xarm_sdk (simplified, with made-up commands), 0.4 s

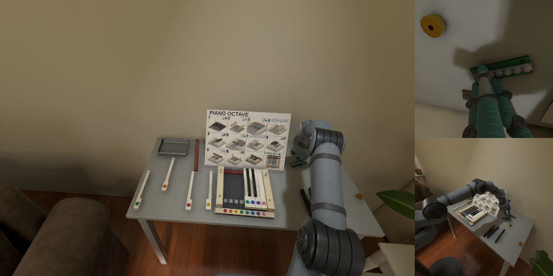R 754 -284 23, 27 -31 -91, -59 69 -41, 18. Base. Camera 24 176 799, 74 6 -67, 8 -100 0
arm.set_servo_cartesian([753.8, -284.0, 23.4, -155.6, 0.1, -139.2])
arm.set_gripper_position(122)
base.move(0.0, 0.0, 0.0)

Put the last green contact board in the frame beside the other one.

arm.set_servo_cartesian([754.7, -284.1, 33.5, -155.6, 0.1, -139.2])
arm.set_gripper_position(55)
